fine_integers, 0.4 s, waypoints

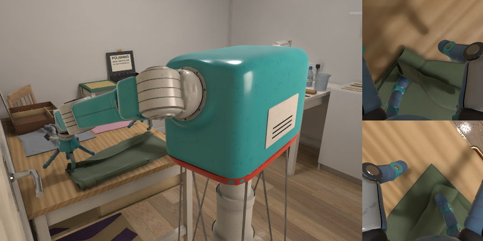R 681 -206 855, 35 -8 -93, -91 21 -36, 56, tips 0 -34 123, 96 0 108, 0 35 123, -96 0 108. L 643 241 833, 19 -5 -98, 95 -23 19, 56, tips 0 35 123, 96 0 108, 0 -35 123, -95 0 110. Base. Camera -372 667 1383, 63 -69 -35, -75 -67 -2
68149,-20552,85533,-17955,22526,-4141,5555,0,-3433,12303,9618,0,10838,0,3462,12283,-9601,0,10827,64281,24086,83342,23431,18476,1784,5564,0,3451,12299,9650,0,10832,0,-3453,12288,-9487,0,10981,0,0,0

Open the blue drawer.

62560,-19257,90346,-18528,23250,-2832,5518,0,-3444,12309,9647,0,10811,0,3463,12278,-9582,0,10853,68378,18620,84102,22274,17525,3315,5536,0,3451,12295,9620,0,10847,0,-3489,12308,-9642,0,10829,26,0,0
